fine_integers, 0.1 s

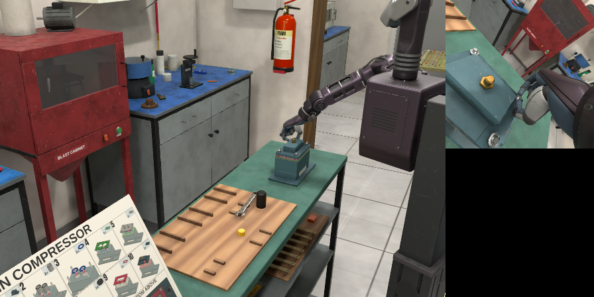R 560 -200 111, -1 0 -100, 90 44 -1, 3, tips 12 28 90, 16 49 92, 5 38 53, -9 36 47, -18 35 43. Base. Camera -451 1106 775, 67 -63 -39, -68 -73 0
56048,-20039,11129,-16563,-26614,85,323,1237,2788,9030,1573,4933,9162,538,3808,5286,-883,3571,4685,-1829,3505,4281,0,0,0

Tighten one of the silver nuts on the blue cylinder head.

56001,-20002,10965,-17245,-26159,75,0,1864,4304,8136,1773,3692,8443,541,3730,5336,-901,3592,4652,-1797,3503,4283,-6,13,-3
